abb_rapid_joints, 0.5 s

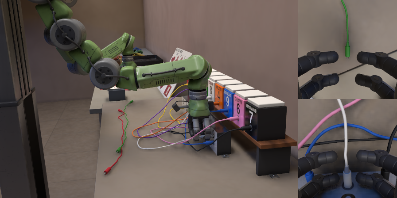R joints 6 24 3 70 140 119 46, 565 -248 26, 0 0 -100, 3 100 0, 24, tips 18 -20 131, 18 20 131, -18 19 130, -18 -20 131. L joints 39 -10 31 91 121 147 54, 364 425 86, 0 0 -100, -88 47 0, 24, tips 18 20 131, 18 -20 130, -18 -19 131, -18 19 131. Torso joints 800. Base. Camera 287 -1287 447, 10 97 -24, 99 -12 -5
T_ROB_R: MoveAbsJ [5.9,24.0,3.0,69.6,139.7,118.7,45.9], vmax, fine, tool0;
T_ROB_R: g_MoveTo 24.4;
T_ROB_R: Set_thumb [18.2,-20.5,131.0];
T_ROB_R: Set_index [18.4,20.0,130.6];
T_ROB_R: Set_middle [-18.4,19.4,130.4];
T_ROB_R: Set_ring [-18.4,-19.6,130.8];
T_ROB_L: MoveAbsJ [38.9,-9.9,30.9,91.3,121.0,146.7,53.8], vmax, fine, tool0;
T_ROB_L: g_MoveTo 23.5;
T_ROB_L: Set_thumb [18.4,19.6,130.8];
T_ROB_L: Set_index [18.4,-19.9,130.3];
T_ROB_L: Set_middle [-18.4,-19.4,130.6];
T_ROB_L: Set_ring [-18.4,19.4,130.8];
Set_torso [800.0];
Set_base [0.0,0.0,0.0];

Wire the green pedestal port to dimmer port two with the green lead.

T_ROB_R: MoveAbsJ [6.4,16.1,10.2,80.3,129.4,135.3,44.7], vmax, fine, tool0;
T_ROB_R: g_MoveTo 24.0;
T_ROB_R: Set_thumb [18.2,-20.4,130.1];
T_ROB_R: Set_index [18.4,20.5,130.4];
T_ROB_R: Set_middle [-18.4,19.7,130.4];
T_ROB_R: Set_ring [-18.4,-19.9,130.7];
T_ROB_L: MoveAbsJ [38.9,-10.0,30.9,91.3,121.0,146.7,53.8], vmax, fine, tool0;
T_ROB_L: g_MoveTo 23.9;
T_ROB_L: Set_thumb [18.0,19.8,131.2];
T_ROB_L: Set_index [18.4,-20.0,130.3];
T_ROB_L: Set_middle [-18.4,-19.3,130.6];
T_ROB_L: Set_ring [-18.4,19.2,130.9];
Set_base [0.1,0.0,0.0];
